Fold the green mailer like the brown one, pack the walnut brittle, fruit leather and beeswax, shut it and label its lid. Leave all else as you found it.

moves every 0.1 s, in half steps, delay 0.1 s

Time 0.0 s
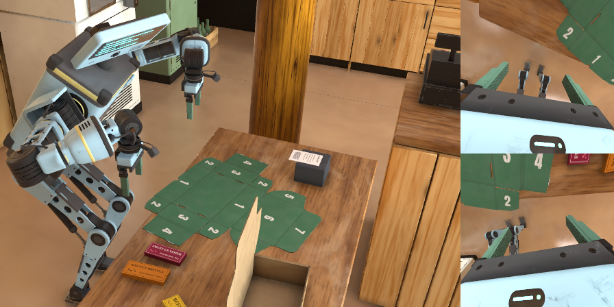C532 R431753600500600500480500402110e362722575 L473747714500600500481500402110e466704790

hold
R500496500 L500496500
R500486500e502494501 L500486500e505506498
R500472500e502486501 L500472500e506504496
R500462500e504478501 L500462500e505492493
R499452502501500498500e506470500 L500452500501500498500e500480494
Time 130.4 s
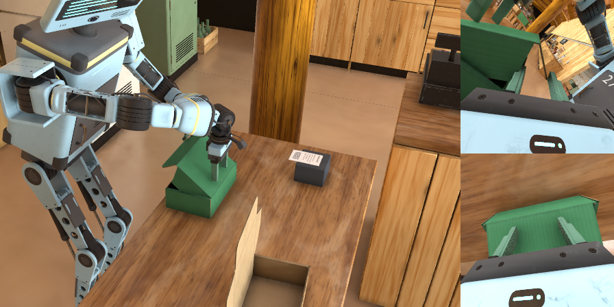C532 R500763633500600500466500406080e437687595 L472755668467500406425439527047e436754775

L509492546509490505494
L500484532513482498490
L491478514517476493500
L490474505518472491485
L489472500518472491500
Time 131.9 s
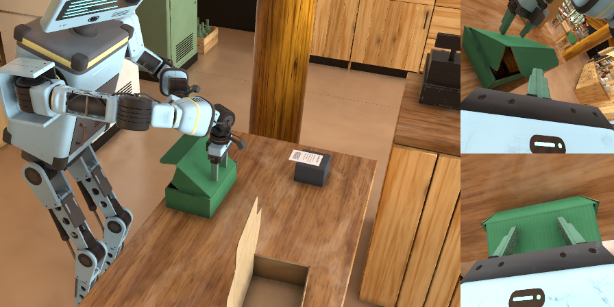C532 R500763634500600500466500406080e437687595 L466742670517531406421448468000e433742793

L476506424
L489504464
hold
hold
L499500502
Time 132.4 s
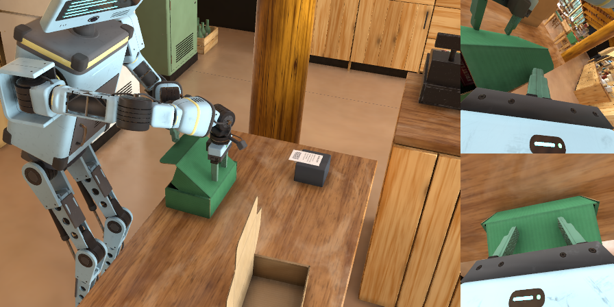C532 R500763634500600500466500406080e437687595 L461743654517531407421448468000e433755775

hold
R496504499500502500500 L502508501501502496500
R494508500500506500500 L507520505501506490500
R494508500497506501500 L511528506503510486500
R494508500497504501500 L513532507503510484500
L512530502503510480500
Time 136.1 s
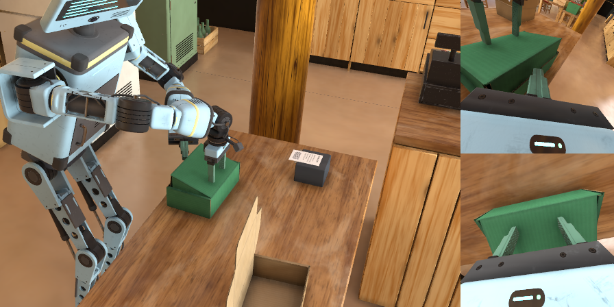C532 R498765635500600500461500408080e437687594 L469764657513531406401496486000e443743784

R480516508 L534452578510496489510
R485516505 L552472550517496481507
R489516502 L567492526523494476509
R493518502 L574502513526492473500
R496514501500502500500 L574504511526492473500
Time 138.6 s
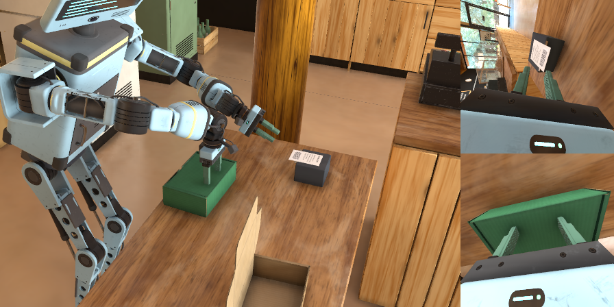C532 R494769636501600499460500408080e436688593 L551754684585542468461591515030e465730768

R498508499501500503497 L505506498498500499500
R494486498 L530534487495500490500
R489462494500500500479e495470485 L554560479491498478500
R481450483500502500500e487458470 L562566475492498476500
R466460471500502500476e479462457 L557554476494500481500
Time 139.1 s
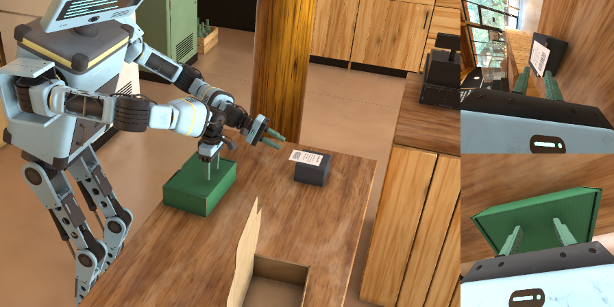C532 R493764636501600499460500408058e436686591 L559763681589532468470595511030e464735762

R458472464e474472448 L550536477
R459472465502500501475e473472450 L543516481499500497470
R459476466 L527506490
R459478466499500502476
R459476466
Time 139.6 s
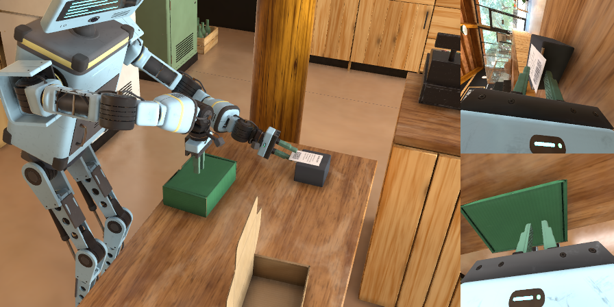C532 R481756627500600500460500408012e429677579 L570769677591526467476597509030e464739746

R460480469
R476488479
hold
R500500500
hold
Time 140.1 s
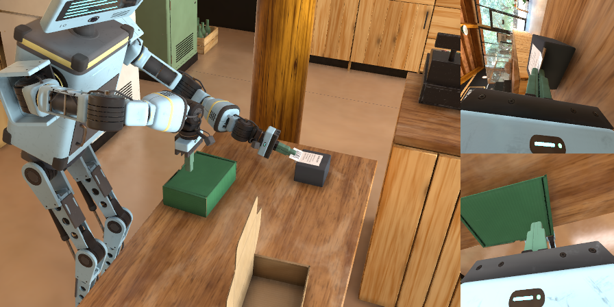C532 R475752621500600500460500408000e423673571 L570768677591526467476597509000e464739746

R499502502500502500500 L500504500
hold
hold
hold
L493494502
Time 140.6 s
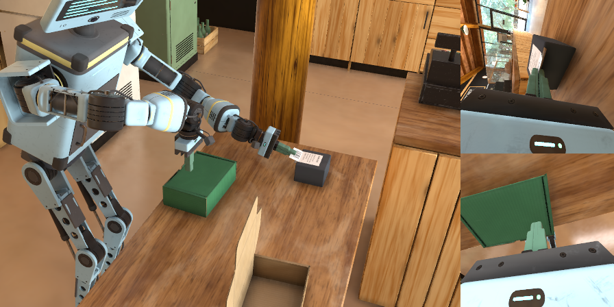C532 R475752621500600500459500409000e423673571 L570768677591525467476597509000e464739746

L487478506
L480446508
L476420507500502500500e516464552
L464420494500514500500
L452440485500526500500
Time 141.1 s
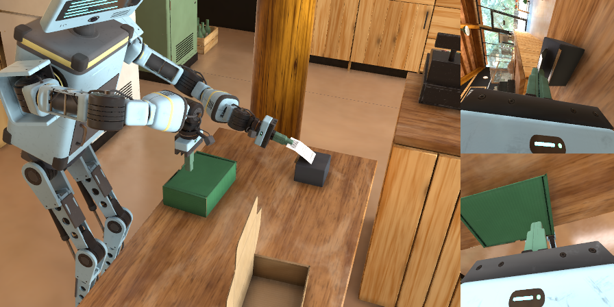C532 R475752622500600500459500409000e423673571 L565756678590526465476597509000e466735754

L444468478500532500500
L441486475500536500500
L440498473500538500500
L442498473500538500500
L442500473499538502500
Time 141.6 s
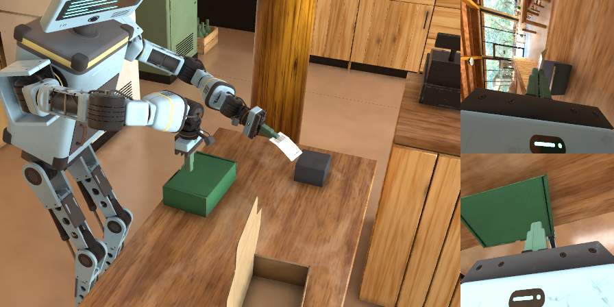C532 R475752621500600500459500409000e423673571 L550749672575526440480597516000e466728769

L442500473499538502500
L441500475500538500500
L438498476500538500500
L438498476500538500500
L438500476500538500500
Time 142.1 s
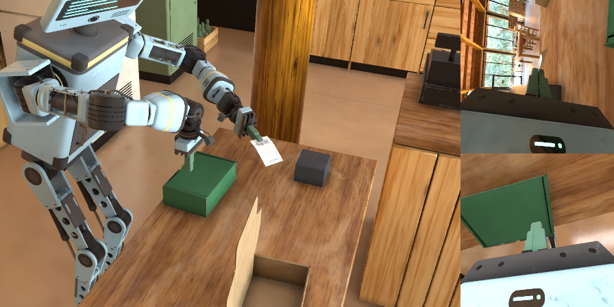C532 R475752621500600500459500409000e423673571 L533749665550526417487597522000e468718775

L438500476500536500500
L440500479500536500500
L440500479499538502500
L437500480500538500500
L437498480500538500500
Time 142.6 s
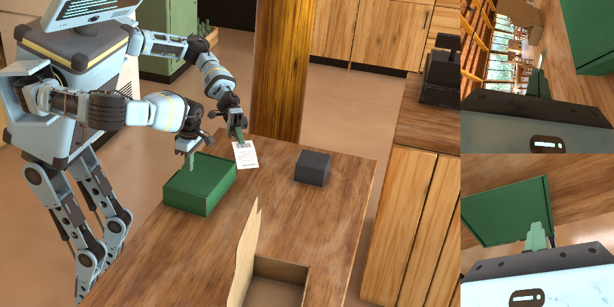C532 R475752621500600500459500409000e423673571 L517749659519525405495597525000e472708775

L435498479500538500500
L437498480502538501500
L437500480502538501500
L439500481500536500500
L438500483500536500500
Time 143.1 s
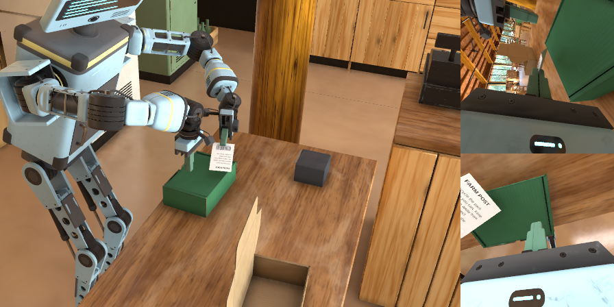C532 R475752621500600500459500409000e423673571 L501748655489526404503597526000e476701770

L438500484500538500500
L442498484500536500500
L463500489500522500500
hold
R500500500 L499500502
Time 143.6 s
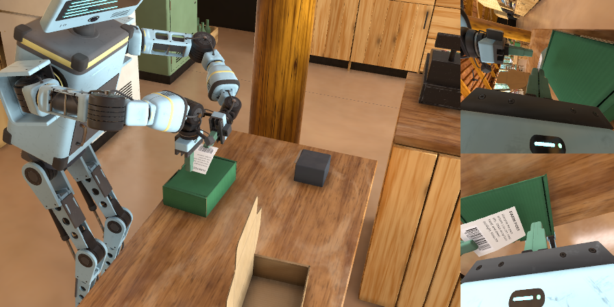C532 R475752621500600500459500409000e423673571 L487748651461526412511597524000e478700762

hold
L498504499
L496522492
R502504505 L496542488502500501500
R514524532 L497548490510500497500e504506476
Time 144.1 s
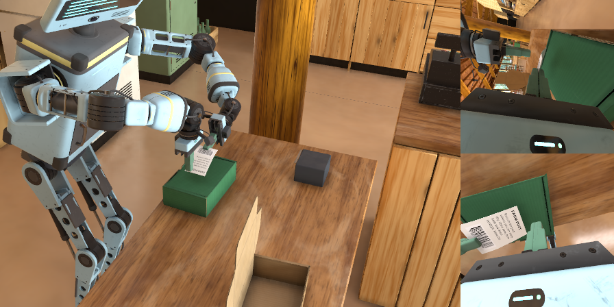C532 R475752621500600500459500409000e423673571 L486752650461526412511597524000e478701762

R527544562 L501542498518500491500
R530556572 L503534503525500490500
R527558562e538536560 L502532507529500489500
R517550536 L502528507530500487500
R505540510 L504526508528500487500
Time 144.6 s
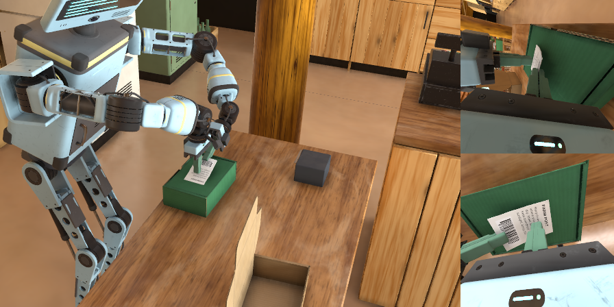C532 R482765636500600499459499409000e432681584 L486762650464546419518589542000e480697756

R500530500 L502516505518500491500
R500522500 L500504500507500498514
R500516500 L500500500
L502500501500500500500
hold
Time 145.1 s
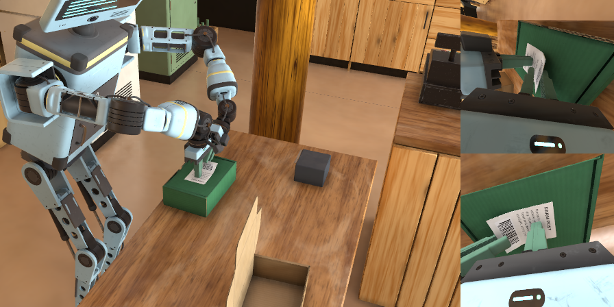C532 R482769636501600500459500409000e433684586 L486765651466556424523583551014e481690751

hold
hold
L503500503
L508496513
L512492525
L517490531
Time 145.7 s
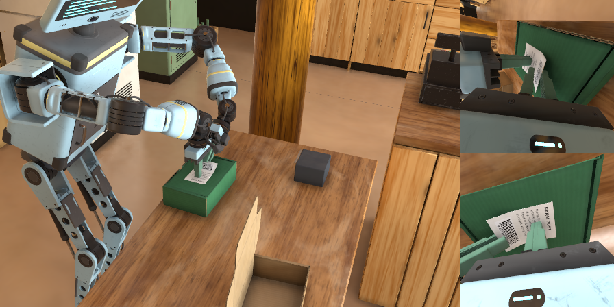C532 R482769636501600499459500409000e433684586 L487764652467556424523583551014e481690753

R499512497 L517488536497500501504
R497496490 L524470553492498504500
R491482482 L529452569485494505521
R487488472 L522448569483486505500e473492584
R485506469 L509458558483480505527e467496582
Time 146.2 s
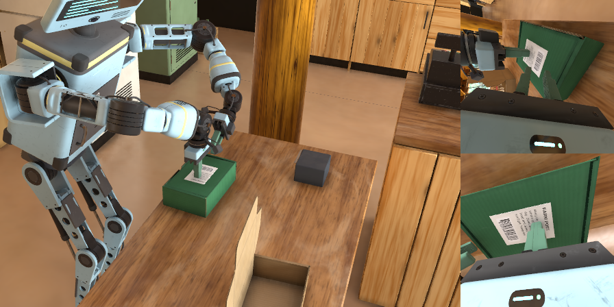C532 R481768635500600500459500409000e432684584 L493758665467551420520586547032e478688766

R491520478 L504466548483476505500
R496522492 L504472544485474505527
R500514500 L504472544486474504500
R499512502 L503476539488476504500
R505496510 L505484523492484504500
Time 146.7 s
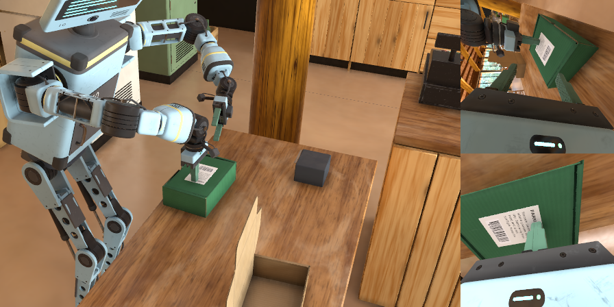C532 R479769631501600500459500409000e430684580 L494748679485538409507593537080e468689787

R510480525
R525478551e523490544 L500500500498500499500
R532490573e530500566
R529508569e528514565 L499502502
R521518554e520520552
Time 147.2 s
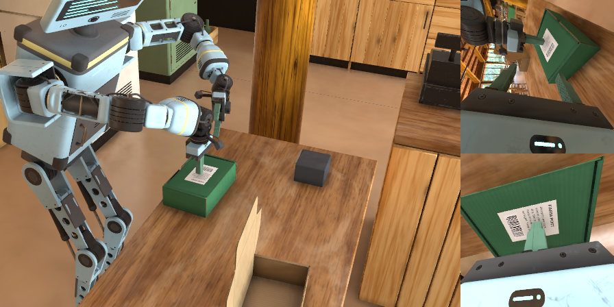C532 R484766640500600500459500409000e435683589 L494746682491534406504594534080e465691792

R512524527e511520529
R506520508e502514511
R503514499e499508502
hold
hold
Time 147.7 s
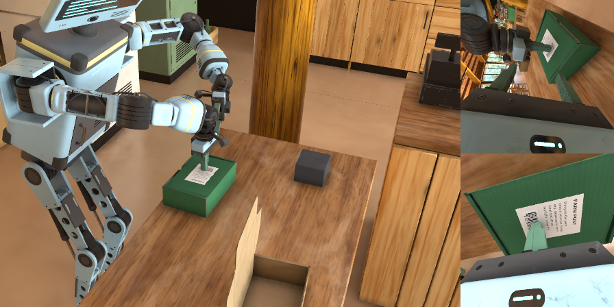C532 R487769647500600500459500409000e437686596 L494745681491534406504594534080e465690792

hold
hold
R500514500
hold
L504500499
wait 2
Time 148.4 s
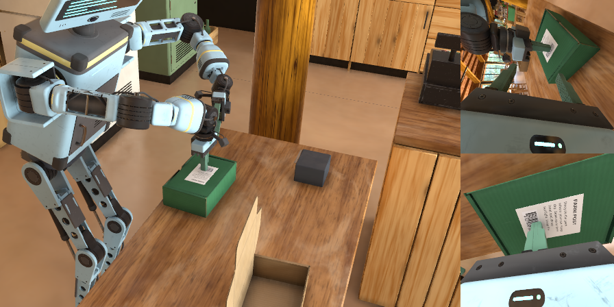C532 R487769647500600499459499409000e437686596 L494746681491534406504594534080e465691792

hold
R498480495
R495446485502498501520
R484428456
R468438427500500500533e466450429
R460448410e454452418
